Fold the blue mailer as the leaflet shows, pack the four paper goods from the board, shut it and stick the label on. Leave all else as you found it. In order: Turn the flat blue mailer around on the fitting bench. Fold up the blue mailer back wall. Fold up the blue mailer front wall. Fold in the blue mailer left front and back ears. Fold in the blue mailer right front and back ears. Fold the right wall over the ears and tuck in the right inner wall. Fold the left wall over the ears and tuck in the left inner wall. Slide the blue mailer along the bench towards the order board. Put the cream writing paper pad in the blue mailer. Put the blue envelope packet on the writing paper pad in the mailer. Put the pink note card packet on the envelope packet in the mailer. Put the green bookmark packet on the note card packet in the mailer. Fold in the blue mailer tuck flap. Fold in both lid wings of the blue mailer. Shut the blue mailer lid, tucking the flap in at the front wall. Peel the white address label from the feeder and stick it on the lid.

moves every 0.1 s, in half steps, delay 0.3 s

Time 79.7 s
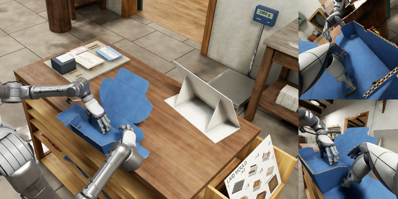C539 R479787519455570555530454583091t510497634i525605635m506604635r489605632e436786412 L446797551504600499421503561104t509510633i525387635m507387635r489386632e341757563

R571510517494514530500
R572510546494506528500
R562512558493502526500
R528506553494494520500
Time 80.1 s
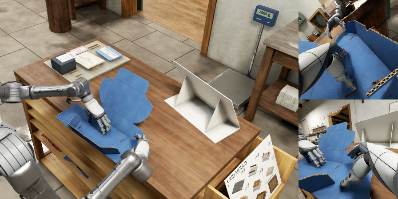C539 R494789512449561561554468578090t510498634i525605635m506604635r489605632e439785410 L446797551504600499421503561104t509510633i525387635m507387636r489386632e340757563

R489504543497486513500 L496530499
R463500537499480506500 Lt500497501
R457500526499476504500 Lm498497501
R458502497499472504500
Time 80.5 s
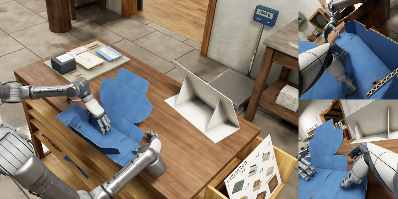C539 R505790521439552559560482578091t510497634i525605635m506604635r489605632e452779421 L446797551504600499421504561104t509510633i525387635m507388636r489386632e340757563

R458506468498470502500i500494501
R461504451500468500500i500495501
R462502447500470500500e506498480
R459502452500480500500i500496501
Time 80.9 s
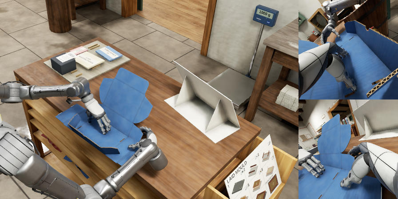C539 R497790525428550548547485587092t510497634i525608635m506604635r489605632e455776425 L446797551504600499421504561104t509510633i525387635m507387635r489386632e340757563

R454502459i500495501
R456502475500502500500 Lt501496501m497497501
R460502495500512502500i501496501
R466504522498522502500
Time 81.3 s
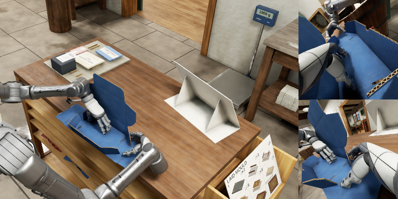C539 R488791515420550534530484594092t510497634i525606635m506604635r489605632e455777419 L446797551504600499421503561104t509510633i525387635m507387635r489386632e340757563

R468506542500530500500
R461504554500530500500i500501500e440524499
R449502558500526500500e458516487
R443500556i500502500e477510489 Lm498497502
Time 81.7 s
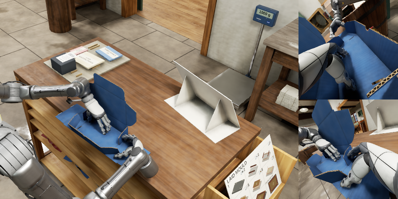C539 R480791513423550540538485591089t510497634i525601636m506604635r489605632e445783414 L446797551503600499421503561104t509511633i525387635m506387635r489386632e341757563

R442500552i500502500e489504496
R452500541t500502501e499500496
R467500528t500501500e500500498 Lt501495502
R497502503500502502500i500501499e503500493
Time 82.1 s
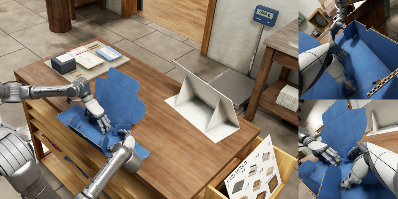C539 R471791524431550552552485584091t510496633i525602636m506604635r489605632e436786413 L446797551503600499421503561104t509511633i525387635m506387635r489386632e341757563

R521500483500502502500
R547498463500504500500r500501500
R559496450
R566494445500502500500t500498500
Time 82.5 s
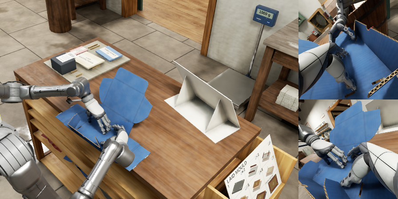C539 R464791530431550552553485584089t510499634i525604636m506604635r489604632e436786412 L446797551504600499421503561104t509510633i525387635m506387635r489386632e341757563

R564494447500502500500
R554496457 Lt501495501
R540498469500502502500 Lm498497501
R521500485
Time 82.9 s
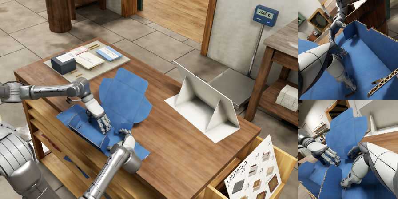C539 R475790521432550554555485582090t510498634i525605635m506604635r489605632e441784406 L446797551504600499421503561104t509510633i525387635m506387635r489386632e341757563

R507500494500502500500
Lt501494502
R500500502500500500500 Lt501493502
Lt501493502
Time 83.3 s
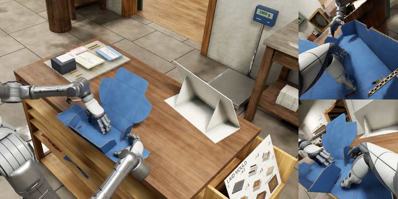C539 R483790514433550555556485582091t510497634i525605635m506604635r489605632e446782401 L446797551503600499421503561104t509511633i525387635m506387635r489386632e341757563

hold
R500502500 Lt501492501
hold
R500504500 Lt501493501
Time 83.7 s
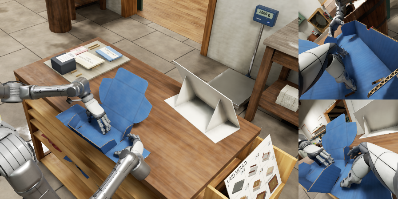C539 R483790514433550555556485581091t510497634i525605635m506604635r489605632e445782401 L446797551503600500421503561104t509510633i525387635m506387635r489386632e341757563

Lt501494501
Lt501496501m498499502
hold
hold
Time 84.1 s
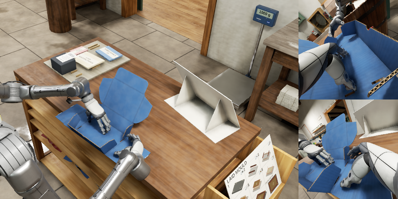C539 R483790514433550555556485581091t510497634i525605635m506604635r489605632e445782401 L446797551503600500421503561104t509510632i525387635m506386635r489386632e341757563

R511496485498502502500
R524490468499504504500
R537482447497506507500e507494468
R544478431498508509500t500499500i500501500m500502500r500502500e507490457
R537484416498510511500t499495500i500505500m500506500r500505500e496492444
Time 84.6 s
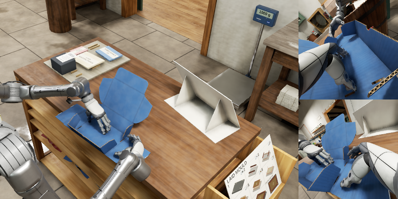C539 R485789512433550556557486581091t510497634i525605635m506604635r489605632e445782401 L446797551503600499421503561104t509511632i525387635m507387635r489386632e341757563

R522492405499510513500t499493499i499504501m500508500r500508500e483494432
R501502395499510513500i499503501e462498422
R490510388499510515500i500503500
R483516385499510515500
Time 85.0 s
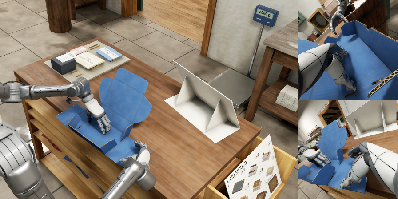C539 R492786497434546559563491577099t509493634i525609635m506609635r489609632e446780392 L446797551504600499421503561104t509511632i525387635m507387635r489386632e341757563

R482522391501510514500
R487546421500506510500i500501500
R492572457500504508500
R498594490
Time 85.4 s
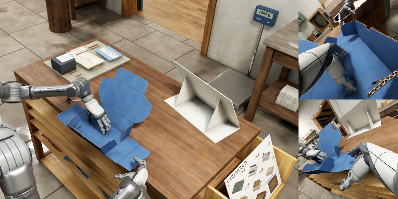C539 R490787474435541564569497572104t509490633i525612635m506613635r489614632e436780375 L446797551504600499421503561104t509511632i525387635m506387635r489386632e341757563

R494596511
R477566528
R459524536e470516521
R462480531500500498500
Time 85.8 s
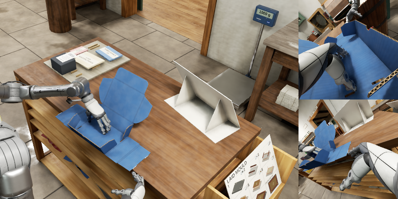C539 R488802466435537567572500570104t509490633i525613635m506613635r489614632e428780370 L446797551504600499421503561104t509511632i525387635m506387635r489386632e341757563

R475450524499498496500 Lm498499501
R494430520503492487500
R507424523507484476500t500503501i500499500m500498500r500498500
R518430535513474464500t500505501m500499500r500496500
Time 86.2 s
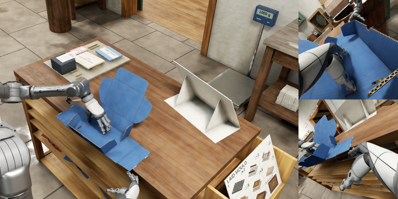C539 R481805472435537566571500570104t509490633i525612635m506613635r489614632e423783374 L446797551504600499421503561104t509511632i525387635m506387635r489386632e341757563

R522440546519468457500t500511502i500497501m500498500r500495500
R524450554527462453500t501520502i500492502m500495500 Lm498499502
R521456557528460451500t500524502i500488503m500493501r500496500
R515462560530458450500t501531498i500484502m500490500
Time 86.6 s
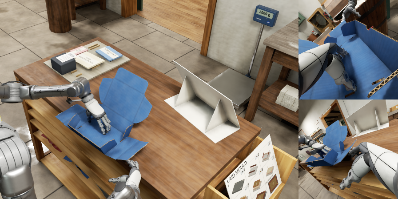C539 R483791478435547560559482579100t509494634i524610635m506611635r489610632e430781374 L446797551503600500421503561104t509511632i525387635m506387635r489386632e341757563

R509466559530458452500t500519498i500490500r500496500
R503468561533458454500t498506498i501493498m500492499e559486583
R499470562533458456500t497480499i502505496m500494500r500490500 Lm498499503
R496472564534456458500t496476499i502513496m500499500r500494500
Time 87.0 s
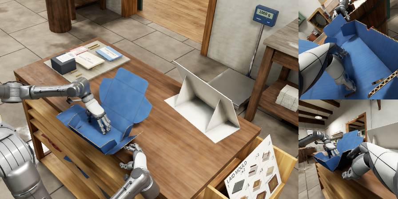C539 R487783489437558552523450584055t514525635i523592639m506602636r489606632e446779386 L446797551503600500421503561104t509511632i525387635m506387635r489386632e341757563

R494476565534454458500t499494499i502502497m500490500r500485500
R492480567532454458500t500501500i501500498m500494500r500492500
R490484568528456461500t500499500i500502499m500499500r500499500
R473490565518468471500t499493500i500509500m500507500r500507500
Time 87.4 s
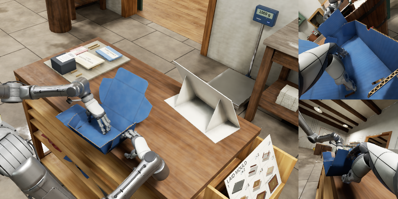C539 R487777501442565548480431569069t512509634i525594635m506596635r489597632e458775403 L446797551504600499421503561104t509511632i525387635m506387636r489386632e341757563

R458496560508482482500t498490500i500512501m500511500r500510500 Lm498498502
R457500548500494490500t499492500i500512501r500508500
R468500534i499509501 Lm498498501
R494500510
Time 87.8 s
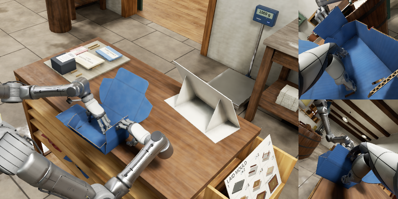C539 R483774515445571545447429547071t512508634i526596634m506595635r489595632e468768421 L446797551504600499421504561104t509511632i525387635m507387636r489386632e340757563

R517500484500502502500
R539502463501502504500i499500500
R545504451500506508500i500497500
R535506447492518518500i500496500
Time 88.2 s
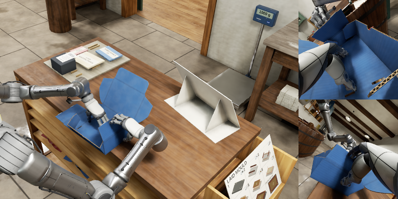C539 R479774520447573543444431546086t511501634i525607635m506601635r489601632e466769425 L446797551504600499421503561104t509511632i525387635m507387635r489386632e341757563

R520510444481530527500i500497500
R511514446474536532500i500498500 Lm498499502
R507516447472538533500t500498500i500500501m500502500r500502499
R507520447473538535500t500497500i500502501m500503500r500503500
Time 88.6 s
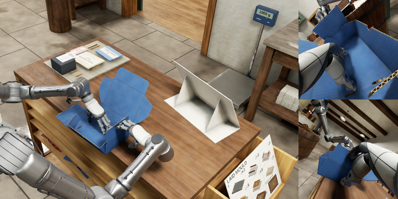C539 R486775510444569546455428553085t511501634i524603635m506601635r489601632e467769419 L446797551503600499421503561104t509511632i525387635m507387635r489386632e341757563

R505522450475536534500t500499500i501501500m500501500r500501500
R505520458480530529500t500498500i501502500m500502500r500502500
R504514471484522522500i500501500
R501508485
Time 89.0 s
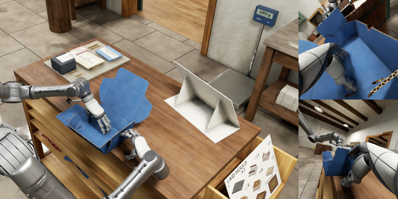C539 R487778499441565548489434574088t510499634i524604636m506603635r489604631e459775403 L446797551504600499421503561104t509511632i525387635m507387635r489386632e341757563

R501504496497502503500
hold
R500500502500500500500
L496524499
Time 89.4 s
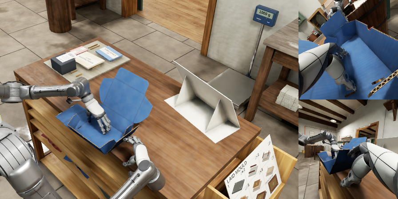C539 R487780493439561550507441580091t510497634i525605636m506604635r489605631e453777394 L446797551504600499421503561104t509511632i525387635m507387635r489386632e341757563

R500500502 L496502499
L494470499499498506500
L485432507494486499500e484492510
L470402515483472487500t500502500m501501499
L451400521473458479500t499503500
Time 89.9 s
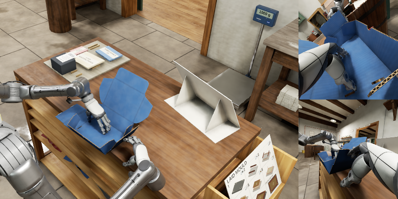C539 R488780493439561550507441581091t510497634i525605636m506604635r489605631e453777394 L446797551503600499421503561104t509509633i525387635m506386636r489386632e341757564

L444408527466452475500
L445420530463448471500t500501500m501500499
L449428530461448472500
L456442524458452475500
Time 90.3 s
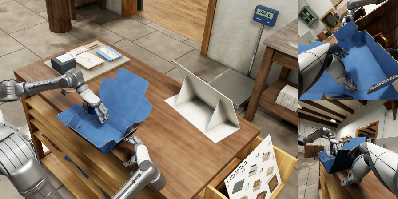C539 R488780493439561550507441580091t510497634i524605636m506604635r489605631e453777393 L442780553511599490412515546104t509509633i525387635m506387636r489386632e331757565

L464456522454456477500e452550439
L474478520448460479500e468554431
L483496518443464482500e482552428
L493512516439470483500e494550426
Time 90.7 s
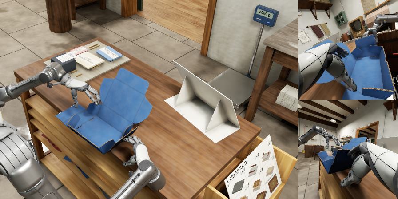C539 R488780494439561550507441581091t510497634i524605636m506604635r489605631e453777394 L433765559536589472408539506104t509510633i525387635m507387635r489386632e314765557

L499524513437472483500
L502532510437474483500
L504532507437474485500
L504532507437474485500
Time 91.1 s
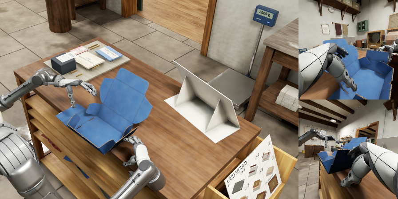C539 R488780494439561550507441581091t510497634i524605636m506604635r489605631e453777394 L430762562556568452417544466104t509510633i525387635m507387635r489386632e309776543

L504532507439474483500
L507536503442478480500
L507538494448484477500e514520435
L500532484460490478500e493510459
